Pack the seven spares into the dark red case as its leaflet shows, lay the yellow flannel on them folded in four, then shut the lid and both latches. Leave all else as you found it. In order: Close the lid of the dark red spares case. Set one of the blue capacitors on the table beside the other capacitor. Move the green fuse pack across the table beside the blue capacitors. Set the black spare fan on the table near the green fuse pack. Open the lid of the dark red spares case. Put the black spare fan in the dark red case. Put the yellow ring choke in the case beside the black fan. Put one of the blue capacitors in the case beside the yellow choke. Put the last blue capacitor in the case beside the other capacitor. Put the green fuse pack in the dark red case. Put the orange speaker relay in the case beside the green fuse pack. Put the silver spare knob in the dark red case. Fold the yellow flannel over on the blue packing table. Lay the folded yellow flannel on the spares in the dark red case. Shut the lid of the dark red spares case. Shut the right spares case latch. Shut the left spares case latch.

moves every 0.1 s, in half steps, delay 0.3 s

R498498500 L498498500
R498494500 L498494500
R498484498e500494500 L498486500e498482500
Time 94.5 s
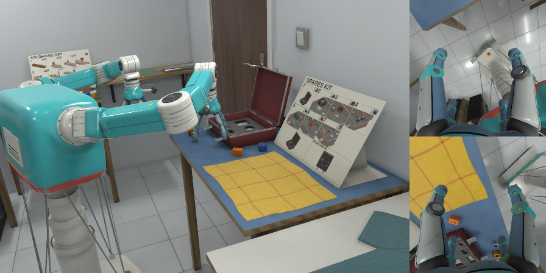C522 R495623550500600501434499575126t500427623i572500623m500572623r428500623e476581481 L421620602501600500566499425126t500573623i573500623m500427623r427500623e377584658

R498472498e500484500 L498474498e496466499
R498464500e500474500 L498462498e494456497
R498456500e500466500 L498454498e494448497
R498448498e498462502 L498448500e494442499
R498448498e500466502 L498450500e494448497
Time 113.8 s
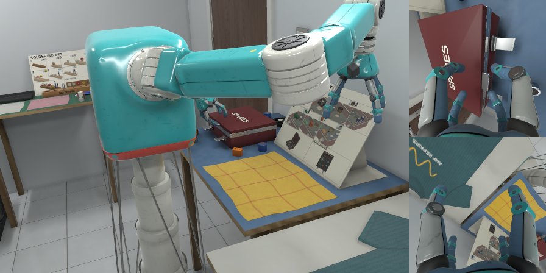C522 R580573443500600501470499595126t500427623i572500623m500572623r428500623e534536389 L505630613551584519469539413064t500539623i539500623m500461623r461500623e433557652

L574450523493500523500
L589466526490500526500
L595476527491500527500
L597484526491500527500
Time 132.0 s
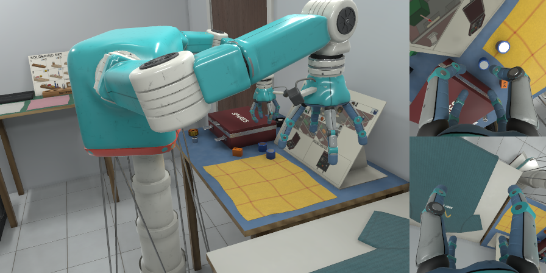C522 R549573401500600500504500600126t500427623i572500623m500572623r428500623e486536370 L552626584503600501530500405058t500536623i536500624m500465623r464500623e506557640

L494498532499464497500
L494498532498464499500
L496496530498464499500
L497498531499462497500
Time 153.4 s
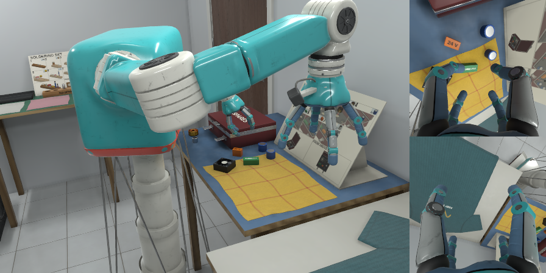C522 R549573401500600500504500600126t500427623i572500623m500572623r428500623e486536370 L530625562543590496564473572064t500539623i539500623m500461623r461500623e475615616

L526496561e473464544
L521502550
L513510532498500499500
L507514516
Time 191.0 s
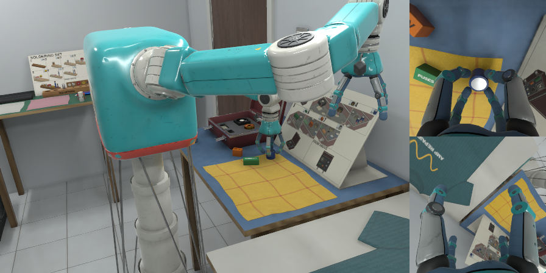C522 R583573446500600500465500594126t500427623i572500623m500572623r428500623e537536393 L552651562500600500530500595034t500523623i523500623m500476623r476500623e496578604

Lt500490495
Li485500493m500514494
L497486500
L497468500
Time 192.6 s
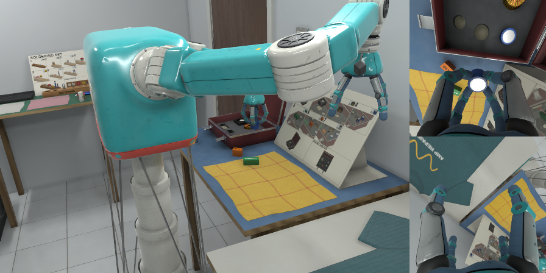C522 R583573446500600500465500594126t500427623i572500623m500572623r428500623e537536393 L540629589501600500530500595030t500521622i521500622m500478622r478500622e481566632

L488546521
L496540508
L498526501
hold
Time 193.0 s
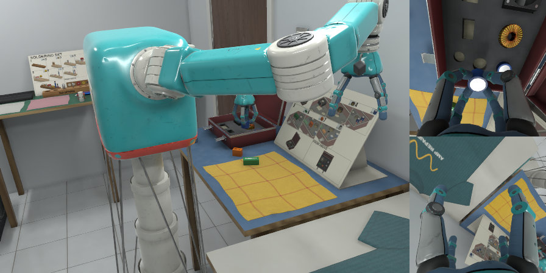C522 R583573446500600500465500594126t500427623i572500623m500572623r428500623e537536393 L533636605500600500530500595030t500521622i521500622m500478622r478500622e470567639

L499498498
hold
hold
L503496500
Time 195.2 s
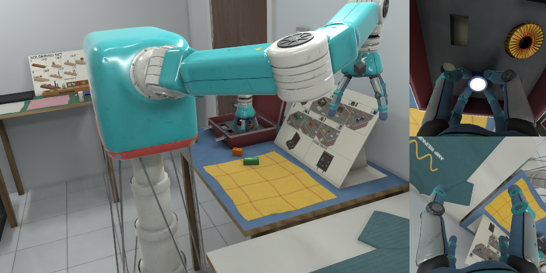C522 R583573446500600500465500594126t500427623i572500623m500572623r428500623e537536393 L534649606500600500530500595034t500523622i523500623m500477623r477500623e471573636

L498480501t500501500i501500500r499500500
L499466496i502500500m500499500
L499454491r499500500
L497454472500504500500t500509500i509500500m500491500r491500500
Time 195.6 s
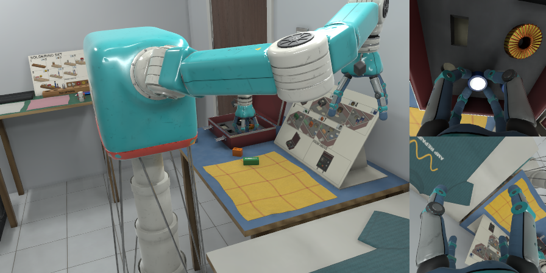C522 R583573446500600500465500594126t500427623i572500623m500572623r428500623e537536393 L534648606500600500530500595035t500524622i524500623m500476623r476500623e471573636

L497460441500512500500t500511500i510500500m500489500r489500500e521484492
L496472419500520500500e535492480
L498486411500528500500
L496494412500532500500
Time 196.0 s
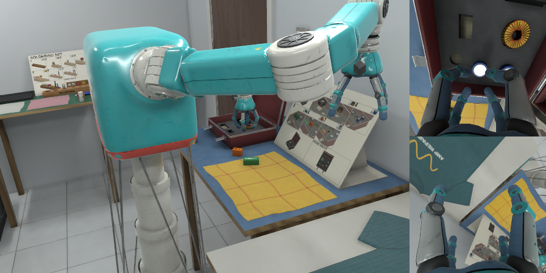C522 R583573446500600500465500594126t500427623i572500623m500572623r428500623e537536393 L534639602500600500532500595045t500529623i529500623m500471623r471500623e471569638

L495496415500534500500
L495498417498534501500
L495498415498534501500
L497500414500532500500
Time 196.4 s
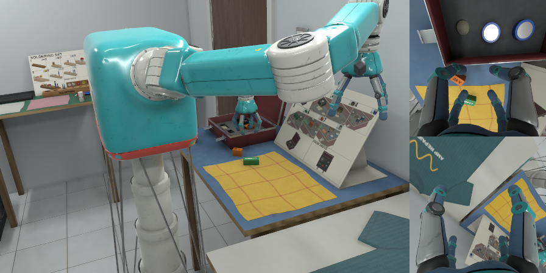C522 R583573446500600500465500594126t500427623i572500623m500572623r428500623e537537393 L533637583501600500551499586058t500536622i535500623m500464623r464500623e479569632

L497502416500528500500
L498508425500520500500
L497516438500510500500
L497524458
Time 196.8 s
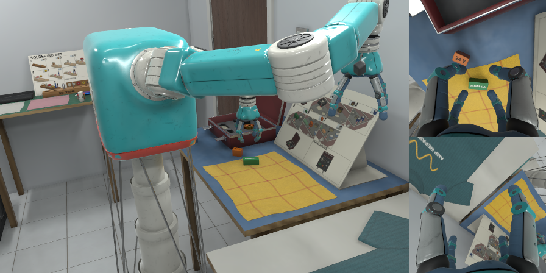C522 R583573446500600500465500594126t500427623i572500623m500572623r428500623e537537393 L533637564500600500571500570058t500536622i535500623m500464623r464500623e488571622

L498528480
L498522494
hold
L497500500
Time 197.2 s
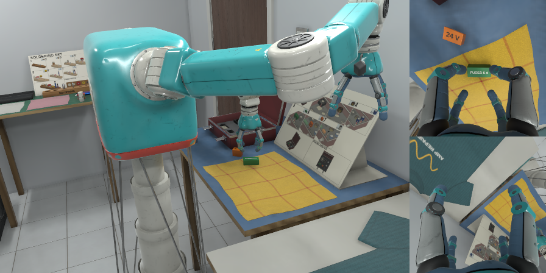C522 R583573446500600500465500594126t500427623i572500623m500572623r428500623e537537393 L533642552500600500576500565058t500536622i535500623m500464623r464500623e493575613

hold
hold
L500510500
L502522499
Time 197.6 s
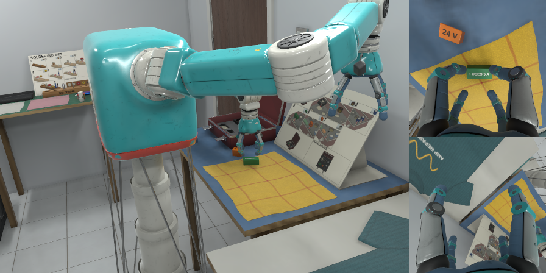C522 R583573446500600500465500594126t500427623i572500623m500572623r428500623e537537393 L532644552500600500576500565058t500536622i535500623m500464623r464500623e493576612

L499528498
L499528498
L499524498
L497518500t500497500i496500500m500503500r503500500
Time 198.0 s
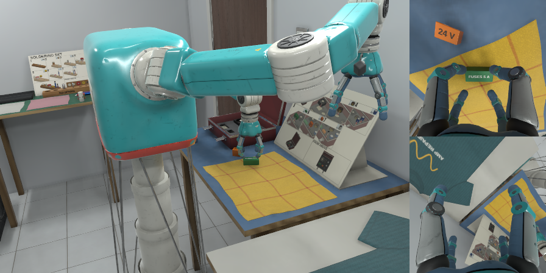C522 R583573446500600500465500594126t500427623i572500623m500572623r428500623e537537393 L533647552500600500576500565058t500536622i535500623m500464623r464500623e493578611

L497510500t500489500i489500500m500511500r511500500
L500504500i489500500m500511500r511500500
L500500500t500489500i489500500m500511500r511500500
Lt500499500i497500499m500503499r503500499
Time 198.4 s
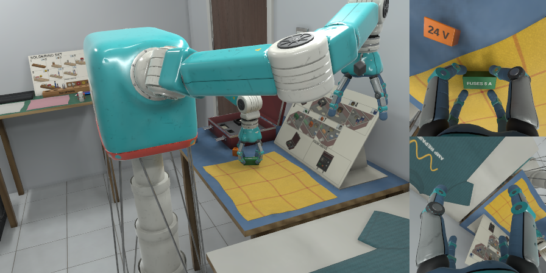C522 R583573446500600500465500594126t500427623i572500623m500572623r428500623e537537393 L533653552500600500576500565055t500534622i533500623m500466623r466500623e492581609

Lt500496498i492500497m500508497r508500497
Lt500492496i486500494m500514494r514500494
L497494500t500490496i485500494m500515494r515500494
L497480500
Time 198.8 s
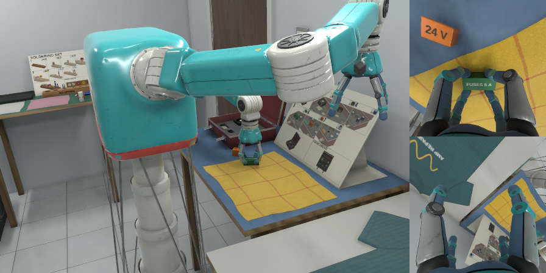C522 R583573446500600500465500594126t500427623i572500623m500572623r428500623e537537393 L533653552500600500576500565040t500526623i526500623m500473623r473500623e492581609

L498458501t500492497m500513495r513500495
L499434508
L496420518500502500500
L488428541500512500500
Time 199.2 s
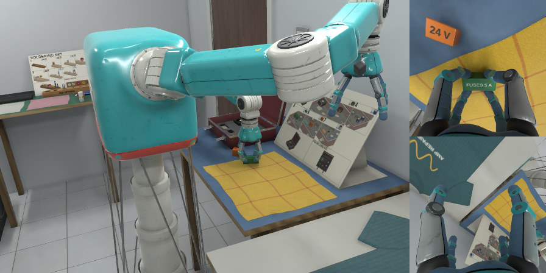C522 R583573446500600500465500594126t500427623i572500623m500572623r428500623e537537393 L532651552500600500576500566037t500525622i525500623m500475622r475500622e492580610

L484444563500526500500
L481466573500534500500
L481484573500536500500
L480496568498536501500
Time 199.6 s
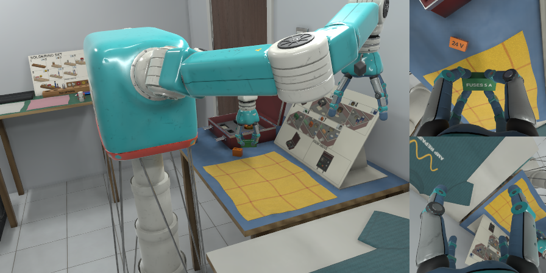C522 R583573446500600500465500594126t500427623i572500623m500572623r428500623e537537393 L531636559500600500580500560037t500525622i525500622m500475622r475500622e491572617

L482498564498536501500
L484498563500536500500e465474540
L483498562500536500500
L483496562500536500500
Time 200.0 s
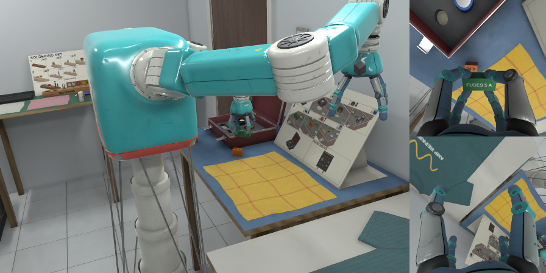C522 R583573446500600500465500594126t500427623i572500623m500572623r428500623e537537393 L527633574500600500593500537037t500525622i525500622m500475622r475500622e483567629

L483498562500536500500
L483498562500536500500
L484498560500536500500
L484496563500536500500
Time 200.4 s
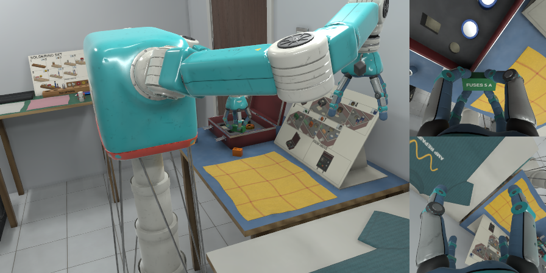C522 R583573446500600500465500594126t500427623i572500623m500572623r428500623e537536393 L524633588500600500599500510037t500525622i525500622m500475622r475500622e475562637

L482496567500538500500
L481498573500538500500
L480498576499534498500
L477498585499526498500
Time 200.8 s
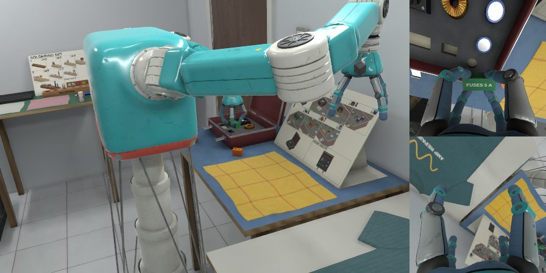C522 R583573446500600500465500594126t500427623i572500623m500572623r428500623e537536393 L521633602500600500598500482037t500525622i525500622m500475622r475500622e466558644

L476498594500518500500
L476506594500510500500
L479516584
L484530563
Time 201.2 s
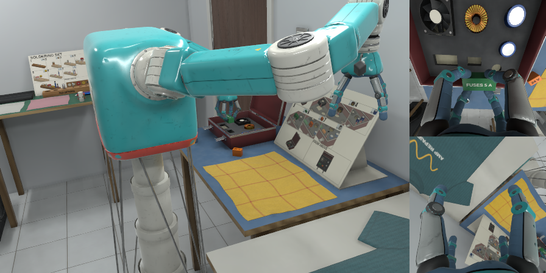C522 R583573446500600500465500594126t500427623i572500623m500572623r428500623e537536393 L516633620500600500592500461037t500525622i525500622m500475622r475500622e456554649

L489542540
L496542518
L498530504
L499516498
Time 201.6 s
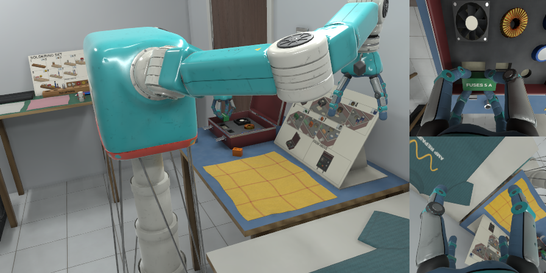C522 R583573446500600500465500594126t500427623i572500623m500572623r428500623e537536393 L512638637500600500591500458037t500525622i525500622m500475622r475500622e448553651

hold
hold
hold
L501496504
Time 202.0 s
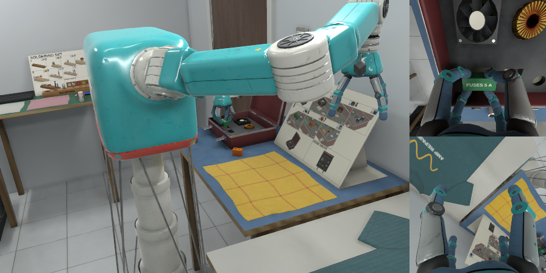C522 R583573446500600500465500594126t500427623i572500623m500572623r428500623e537536393 L512645638500600500591500458037t500525622i525500622m500475622r475500622e448557651

L503498508
L503504508
L500512503e506502498
L499518498
L499516498i486501494r513501495
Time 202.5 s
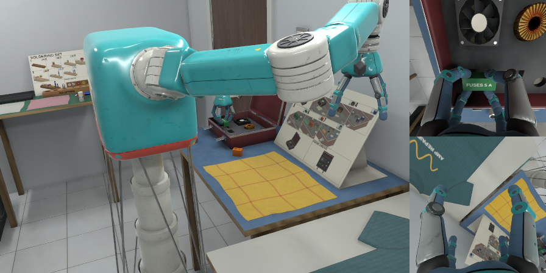C522 R583573446500600500465500594126t500427623i572500623m500572623r428500623e537536393 L512645639500600500591500458037t500525622i525500622m500475622r475500622e449557650

hold
L498500501
hold
hold
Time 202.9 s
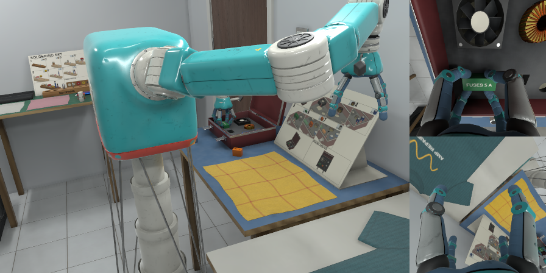C522 R583573446500600500465500594126t500427623i572500623m500572623r428500623e537536393 L512649639500600500591500458037t500525622i525500622m500475622r475500622e450558650

Lt500494498i489501496m500510497r510501497
Lt500498499i496500499m500503499r503500499
Lt500501500i501500500m500499500r499500500
Lt500502500i502500500m500498500r498500500
Lt500503500i503500500m500497500r497500500
Lt500503500i503500500m500497500r497500500
Lt500503500i503500500m500497500r497500500
Lt500501500r499500500
L499496498t500503500i504500500m500497500r497500500
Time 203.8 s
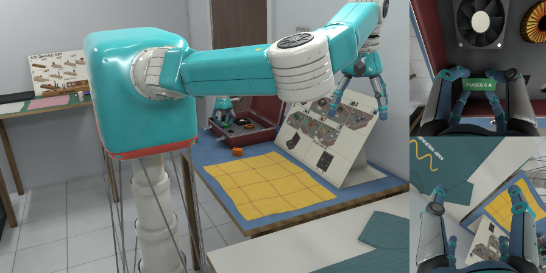C522 R583573446500600500465500594126t500427623i572500623m500572623r428500623e537536393 L512649639500600500591500458042t500528622i527500623m500472623r472500623e450558650

L499486498t500503500i504500500m500497500r497500500
L500472500t500503500
L499456498i502500500r498500500
L500446490500502500500t500501500i500500501r500500501
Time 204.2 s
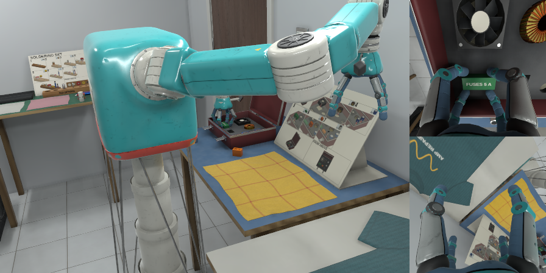C522 R583573446500600500465500594126t500427623i572500623m500572623r428500623e537536393 L512648639500600500591500458049t500531622i531500623m500468623r469500623e450558650

L502444472498508501500t500497500i494500499m500506499r506500499
L505448452500516503500t500499501i498500500m500502500r502500500
L508466445500524503500t500497500i495500499m500505499r505500499
L509482447497532502500t500500501i501500501m500499501r498500501
